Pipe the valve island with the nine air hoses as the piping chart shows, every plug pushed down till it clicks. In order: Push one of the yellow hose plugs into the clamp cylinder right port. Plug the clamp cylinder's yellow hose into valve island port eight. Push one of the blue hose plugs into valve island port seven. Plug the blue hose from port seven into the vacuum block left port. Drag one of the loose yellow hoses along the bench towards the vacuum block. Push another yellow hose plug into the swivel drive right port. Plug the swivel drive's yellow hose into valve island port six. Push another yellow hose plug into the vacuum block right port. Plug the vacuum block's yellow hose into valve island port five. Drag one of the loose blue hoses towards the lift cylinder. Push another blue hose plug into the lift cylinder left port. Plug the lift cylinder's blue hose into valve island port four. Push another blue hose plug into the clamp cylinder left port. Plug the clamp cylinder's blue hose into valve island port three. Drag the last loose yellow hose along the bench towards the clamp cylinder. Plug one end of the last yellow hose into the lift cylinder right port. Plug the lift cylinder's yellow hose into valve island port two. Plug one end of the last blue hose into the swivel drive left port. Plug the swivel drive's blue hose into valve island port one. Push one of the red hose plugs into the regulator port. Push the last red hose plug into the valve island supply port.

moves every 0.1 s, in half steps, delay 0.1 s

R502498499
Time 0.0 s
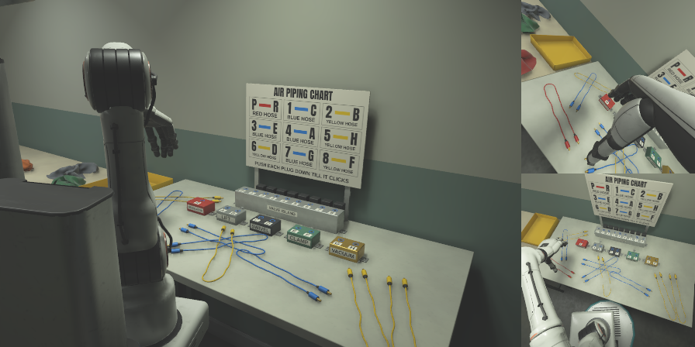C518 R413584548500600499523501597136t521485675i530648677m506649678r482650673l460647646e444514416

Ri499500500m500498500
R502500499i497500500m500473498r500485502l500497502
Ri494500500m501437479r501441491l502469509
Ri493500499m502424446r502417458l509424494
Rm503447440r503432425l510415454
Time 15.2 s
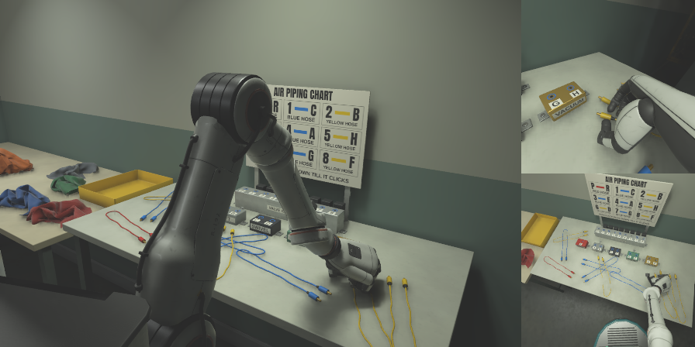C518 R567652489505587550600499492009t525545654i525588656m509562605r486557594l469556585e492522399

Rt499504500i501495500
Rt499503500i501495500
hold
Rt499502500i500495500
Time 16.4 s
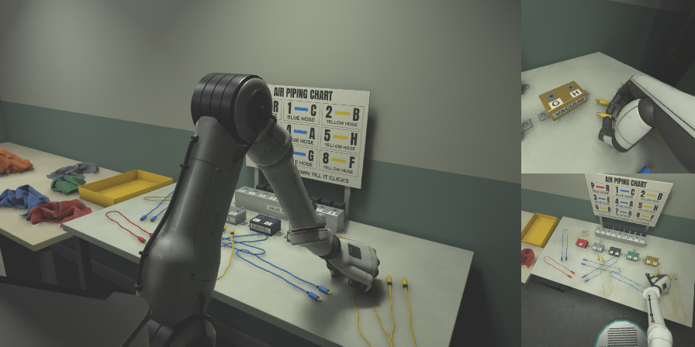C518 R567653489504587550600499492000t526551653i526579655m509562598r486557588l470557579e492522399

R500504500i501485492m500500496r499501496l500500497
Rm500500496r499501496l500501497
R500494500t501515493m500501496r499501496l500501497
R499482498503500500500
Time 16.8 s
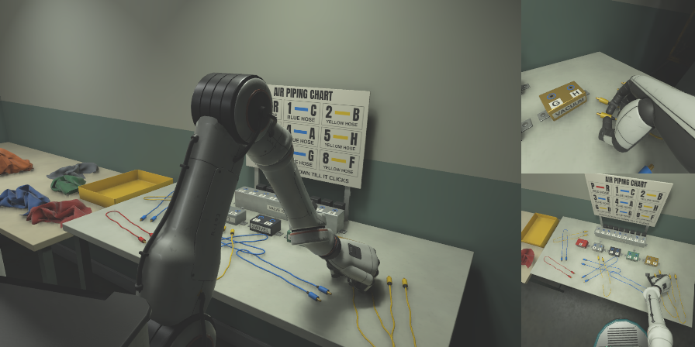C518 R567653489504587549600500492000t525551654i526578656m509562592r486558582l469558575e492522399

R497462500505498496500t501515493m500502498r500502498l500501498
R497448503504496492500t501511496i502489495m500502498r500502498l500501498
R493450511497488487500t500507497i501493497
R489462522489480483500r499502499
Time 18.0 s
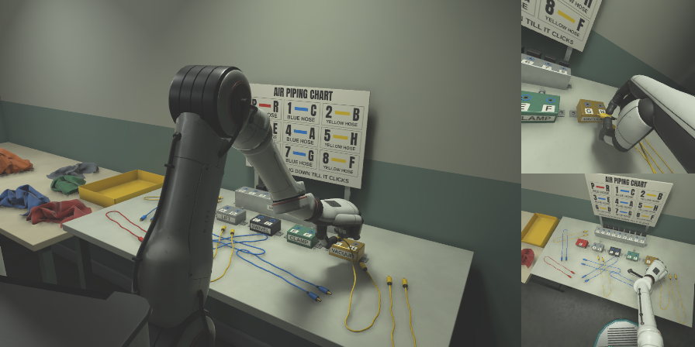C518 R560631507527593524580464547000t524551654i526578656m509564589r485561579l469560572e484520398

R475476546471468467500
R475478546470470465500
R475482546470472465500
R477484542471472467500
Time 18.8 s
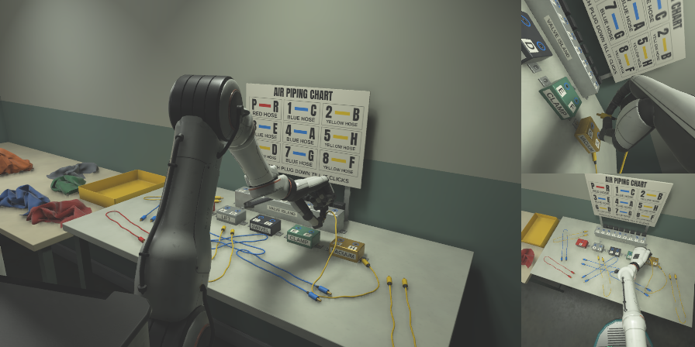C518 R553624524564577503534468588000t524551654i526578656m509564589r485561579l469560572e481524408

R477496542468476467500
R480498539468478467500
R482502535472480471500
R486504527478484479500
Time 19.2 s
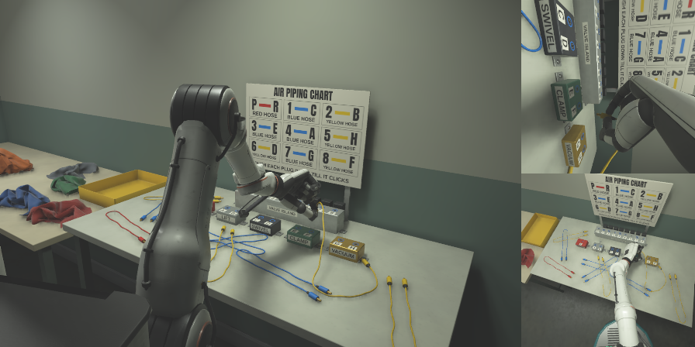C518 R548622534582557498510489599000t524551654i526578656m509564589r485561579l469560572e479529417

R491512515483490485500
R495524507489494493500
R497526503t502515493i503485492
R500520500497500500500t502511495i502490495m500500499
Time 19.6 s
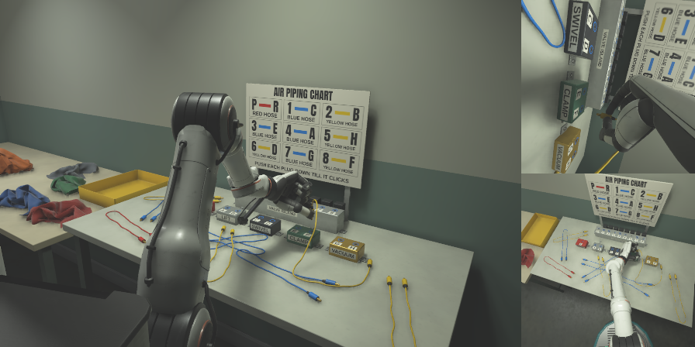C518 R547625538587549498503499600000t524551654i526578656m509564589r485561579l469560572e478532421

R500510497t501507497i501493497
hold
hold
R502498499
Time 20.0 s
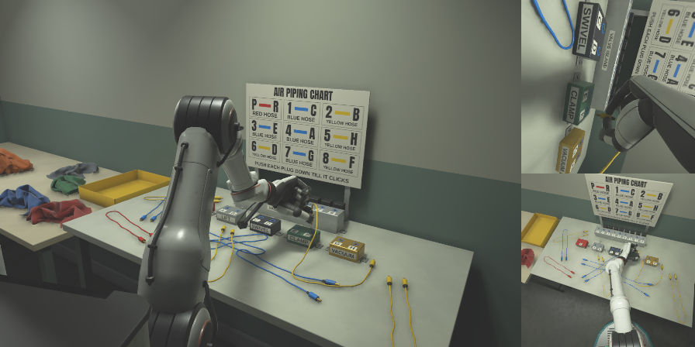C518 R547628538587548497503501600000t525551654i526579657m509564588r485561579l469560572e478533422

hold
hold
hold
R503514500504500502500
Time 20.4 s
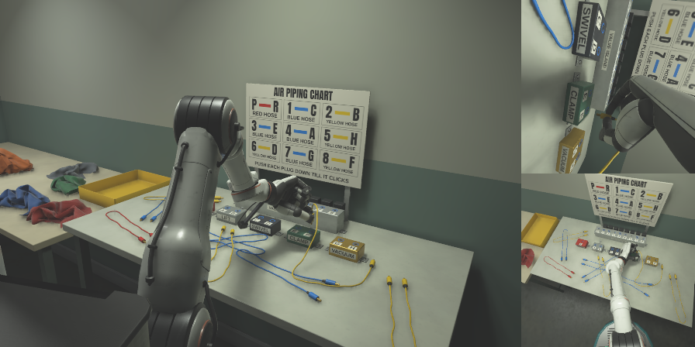C518 R547628538587549497503501600000t525551654i526579657m509564588r485561579l469560572e478533422

R506528501506500501500
R506530501504498499500m500500501l501500501
R502520499
R499516498
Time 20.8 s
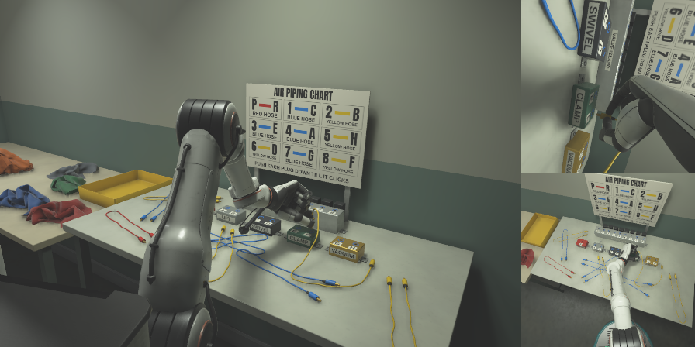C518 R548633539587549499503498600000t525551654i526579657m509564588r485561579l469560572e479535424

R499514498
R500512497
R500510497
Ri502492496
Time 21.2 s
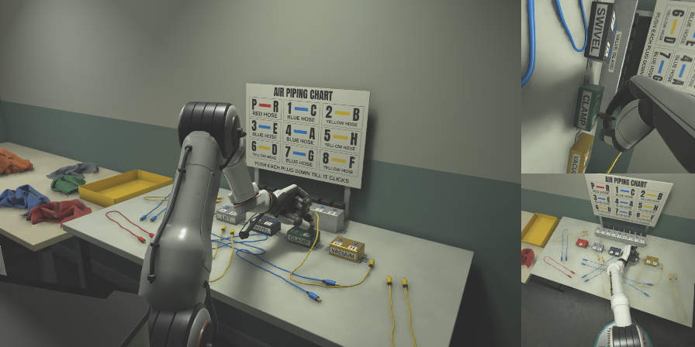C518 R547636539587549499502497600000t524551654i526579657m509564589r485561579l469560572e480536426

Rt502510496i502491495
Rt502511495i502489494
Rt503513494i502488493
Rt503514493i503486492
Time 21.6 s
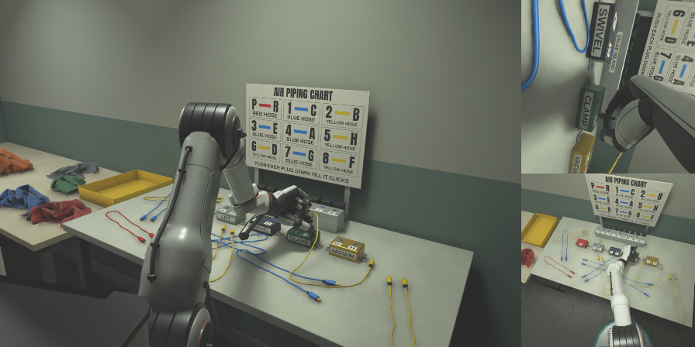C518 R547637539587549499502497600000t524551654i526578657m509564589r485561579l469560572e480537426

Rt503516492i503485491
hold
Rt503517492i502484491
hold
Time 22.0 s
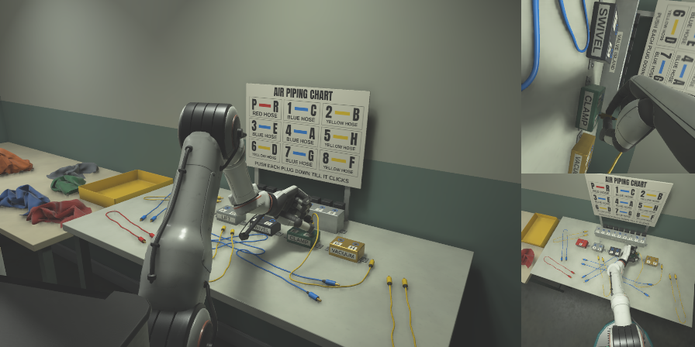C518 R548637539587549499502497600000t524551654i526578656m509564589r485561579l469560572e480537426

hold
R502506499
R503512497
R503516497
R500520497
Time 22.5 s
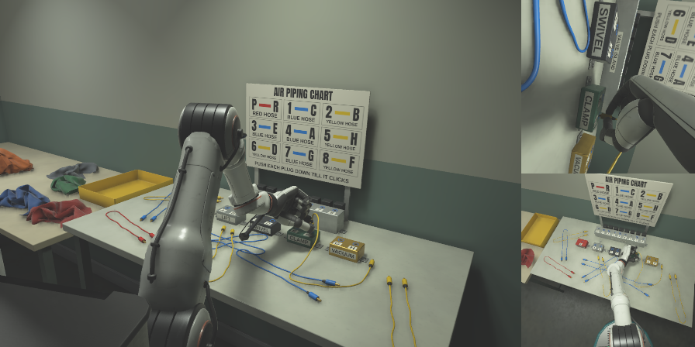C518 R548637539587549499502497600000t523551654i526578656m509564589r485561579l469560572e480537427

R500520497
R499518496
R499514496
R497514497
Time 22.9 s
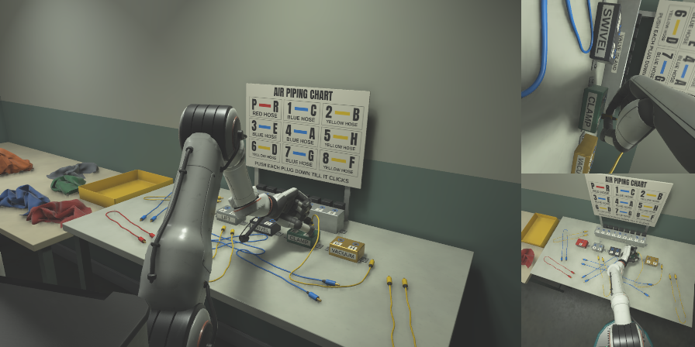C518 R547639539587549499502497600000t523551654i526578656m509564589r485561579l469560572e480537427

R496514495
R495516497
R496518495
R497518497
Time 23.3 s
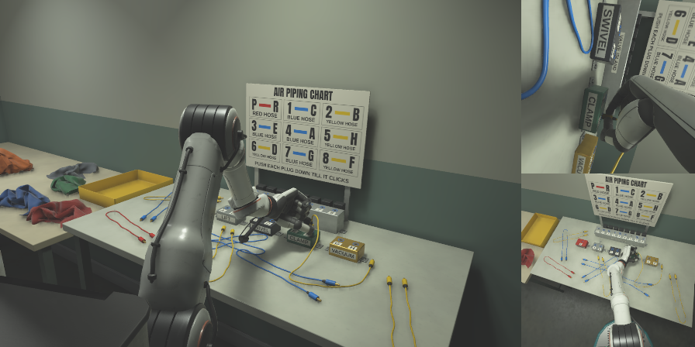C518 R547639539587549500502497600000t522551654i526578657m509564589r485561579l469560572e480538427

hold
hold
R499508498t504512494i502488493
R499502498t502504498i501496498l500499500
R499500498t500499500i500501500l500500501
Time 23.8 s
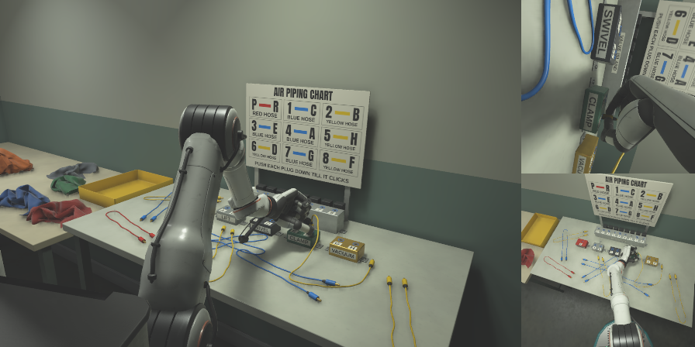C518 R547639539587549499502497600000t521551654i526578657m509564589r485561579l469560572e480538427

Rt500499500l500501500
R499498498t500498500i500502500l501500500
R497496497t500498500i499503500l501500500
R490490498t501494500i499507500m500499502r500499502l501499502
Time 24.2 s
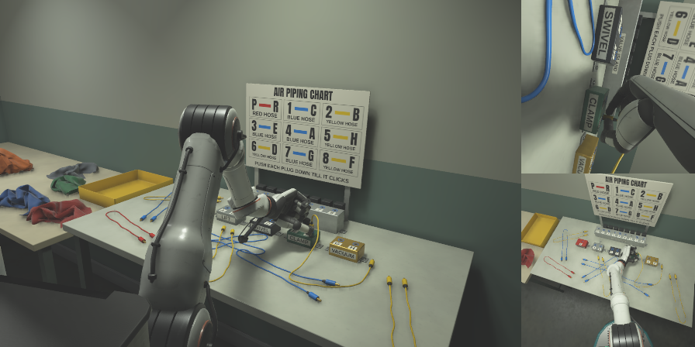C518 R547639539587549499502498600002t521549654i526580657m509564589r485562579l468560572e479538427

R480482498t502494500i499508500m500499508l501498505
R472470500t502497500m500499508r501497508l501497508
R469462500t502500500m500500509r500498505l501498504
R473458499m500500503r500498508l502497505
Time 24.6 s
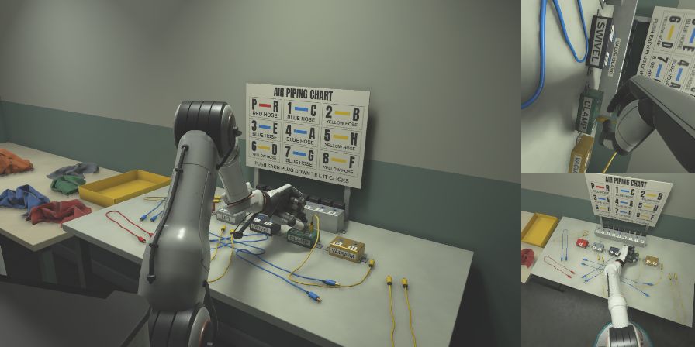C518 R542635539587549499502497600011t523544654i525588657m509563597r486559585l469557579e477536426

R477462498m500500503r500499507l501498504
R489474499m500500503r500499506
Rl500500502
Rm499500503l501501502
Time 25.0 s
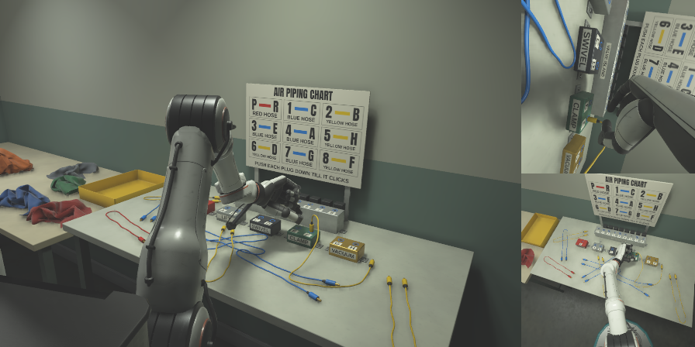C518 R538628539587549499502498600010t524544654i525589657m509563602r486557593l469555583e475533422

Rr500500501
R500498497m500499502
Rm500499502
R500498497
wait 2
R479492496500498500500t501505501i501494500
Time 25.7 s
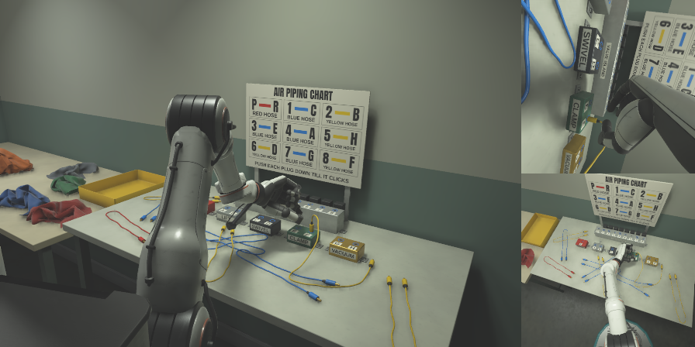C518 R538628539587549499502498600010t524544654i525589657m509561605r486557594l470556585e475533422

R451486496500494500500
R415474494500486500500t500504500i500494499
R401468492500484503500t500503500i500495500
R433468487497494505500i500496500
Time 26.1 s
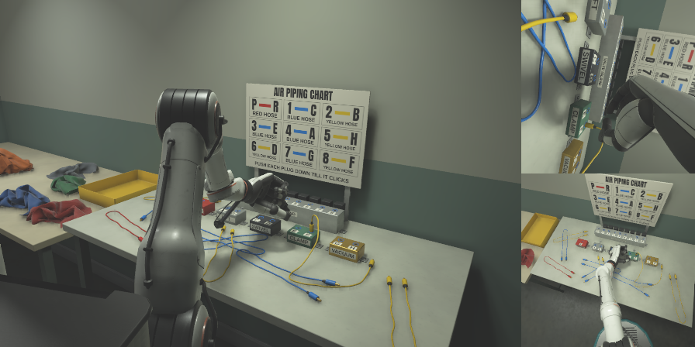C518 R522624539587549507493497600001t524550655i525583657m509561605r486557594l470556585e470528416

R485476481492504512500t500503500
R541484475489514522500t500500499
R576488467487522528500t500503498i501495498m500500499r500500498l500500498
R592492461488524533500t500502500i500499500m500501500r500500499l500499500
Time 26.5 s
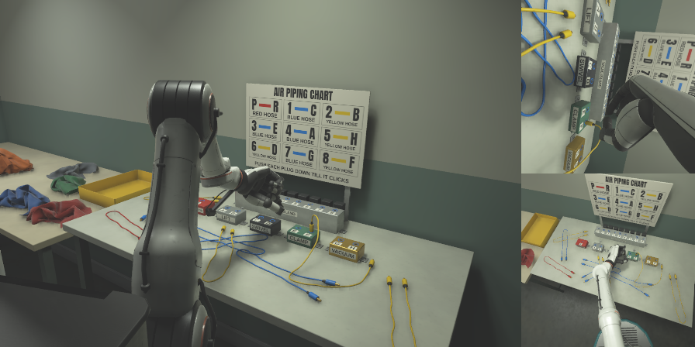C518 R524621534582558498500503600000t524551654i526580657m509561605r486557594l470556585e470526413

R598494459492524535500t500502499i501497498l500500499
R598496456496524537500t500501501i500501500r500500501l501500501
R597498458500522538500i500501500m499500501
R599502456503520539500m500500501
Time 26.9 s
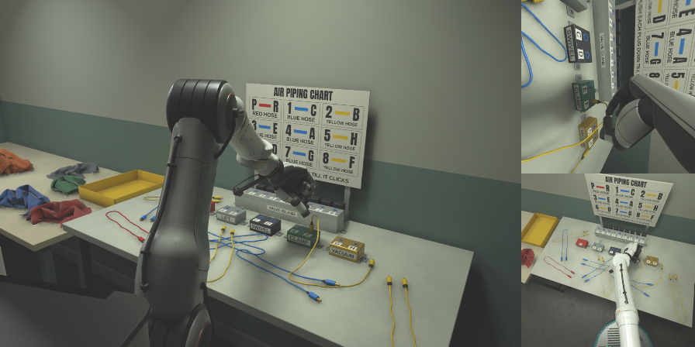C518 R544621525562576482516511598000t525554654i527579656m509562605r486557593l470555584e479525411

R599506454506520539500
R599510454511520540500
R598510452516520539500
R599514451519518536500
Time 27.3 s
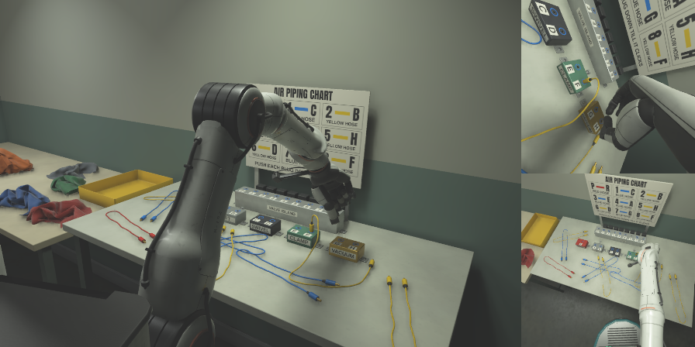C518 R564624515535591479526512596000t525554655i526580656m509562606r486557594l470555585e490526409

R598518449520518535500
R595522449524518532500
R591524450527518530500
R574524458525516521500
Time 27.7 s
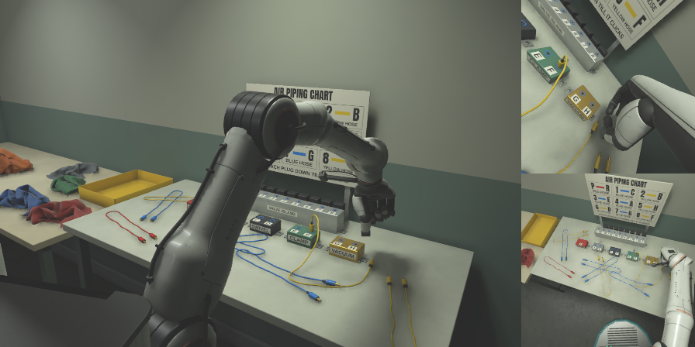C518 R586630504505600494538504592000t525554655i526580656m509562606r486557594l470555585e506531405

R556524468520512515500
R531530480510508510500
R515536490502504506500
R503530497500502503500
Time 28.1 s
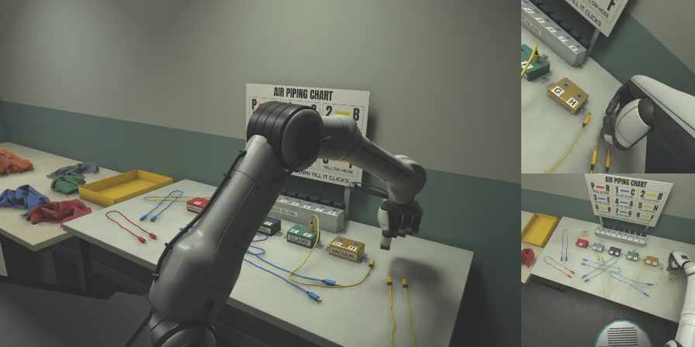C518 R594636500496600502544500590000t525554655i526580656m509562606r486557594l470555585e513534404

R499518498
R496506498500500500500
hold
hold
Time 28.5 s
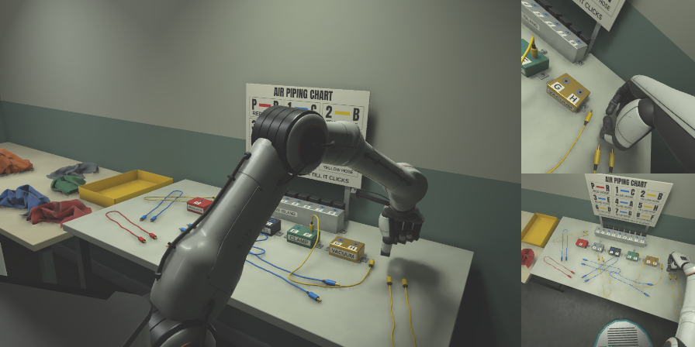C518 R594639500495600502544500590000t525554655i526580656m509562606r486557594l470555585e514535405

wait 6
R497498500
hold
hold
hold
R484508505
R472520513500498500500
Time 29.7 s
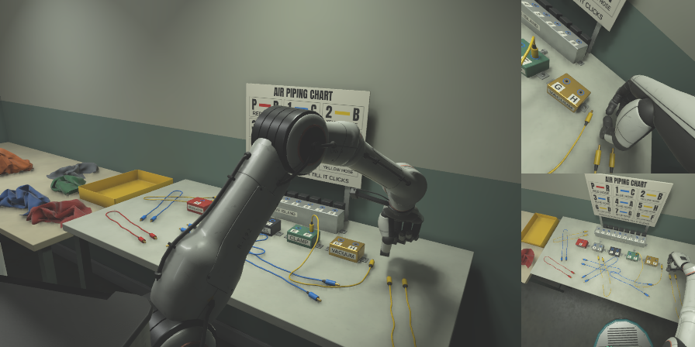C518 R594639500495600502544500590000t525554655i526580656m509562606r486557594l470555585e514535405

R466526515502496499500
R469526512502496499500
R478526508
R487528503
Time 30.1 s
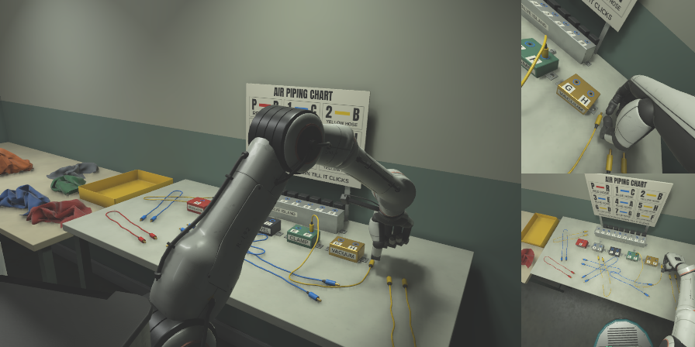C518 R588644503496600502542500591000t524554655i526580656m509562606r486557594l470555585e513535407

R494522499
R499514498
R508508494
R517506489
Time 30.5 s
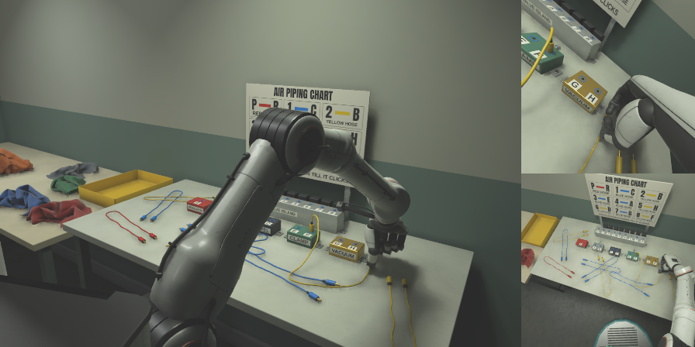C518 R586649504495600502542500591000t525554654i526580656m509562606r486557594l470555585e513536408

R526508484i499500501
R532506482
R533506481t500499501
R535506480i499502502
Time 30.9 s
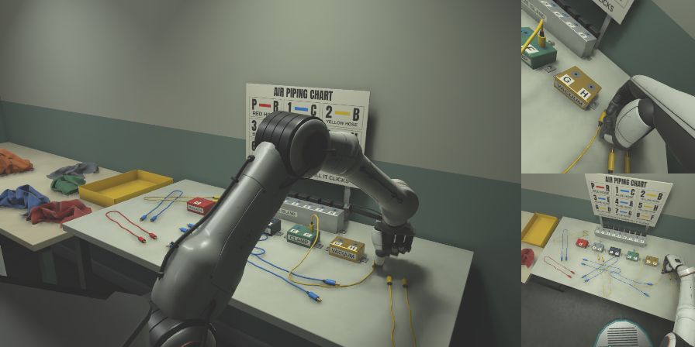C518 R592650502496600502542500591000t525554654i526578656m509562606r486557594l470555585e516538407

R536498481
R532494482i500500499
R517484492
R500474497
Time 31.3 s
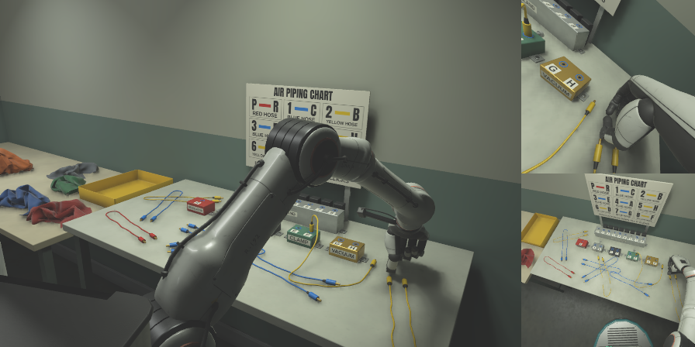C518 R599651498495600502542500591000t525554655i526580657m509562606r486557594l470555585e520541407

R499458498
R502452496
R502466496t500500499
Rm499500500
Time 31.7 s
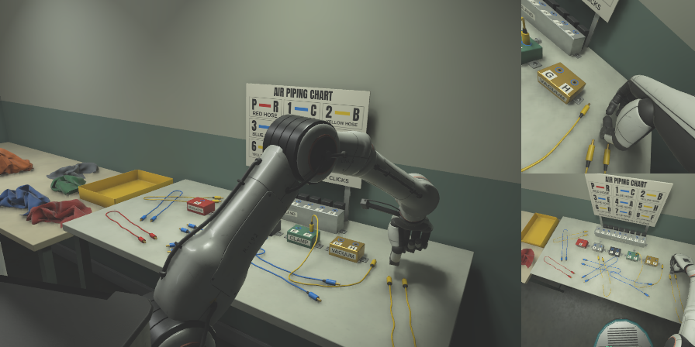C518 R600643498496600503542500591000t525554655i526580656m509562606r486557594l470555585e519539405

R497498500i501500500
hold
hold
hold
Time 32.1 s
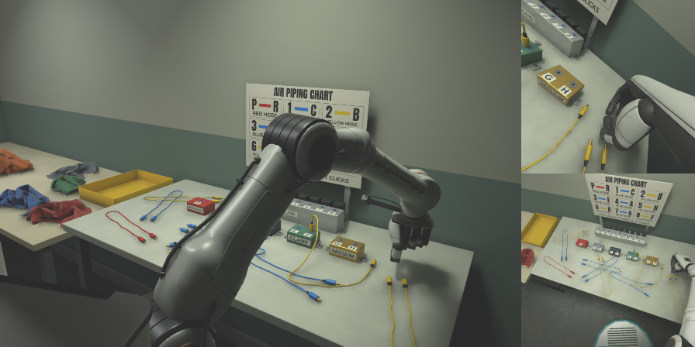C518 R600642498495600502542500591000t524554654i527580656m508562606r486557594l470555585e518538405

R499490498
R499480498502500499500i499500500m501500500
R494476499
R490480503500500497500
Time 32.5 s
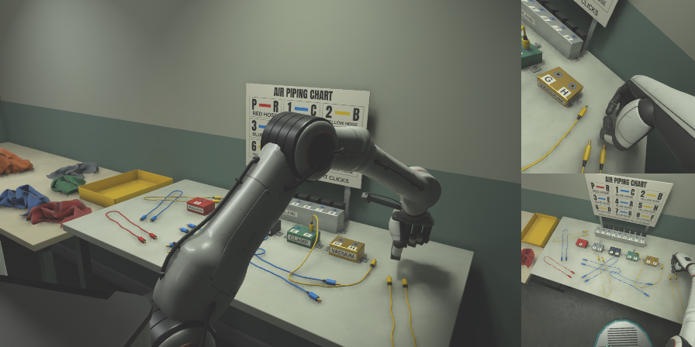C518 R600639498496600503542499591000t524554654i526580656m509562606r486557594l470555585e518538404

R482484509
R477484513
R476484512
R479490512
